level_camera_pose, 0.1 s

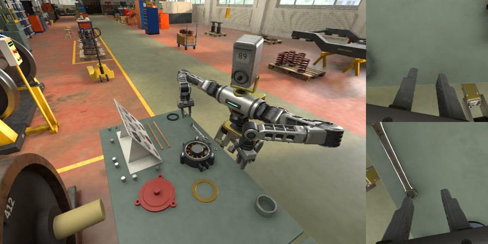R 28 664 1024, 9 99 -10, -96 5 -27, 40. L 286 647 560, 0 100 0, -19 0 98, 28. Base. Camera 774, 0 58 82, 100 0 0
R507666506509599490404505473040 L572662390500600500481500598028 B500500500

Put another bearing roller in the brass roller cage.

R506666522510599489411504454040
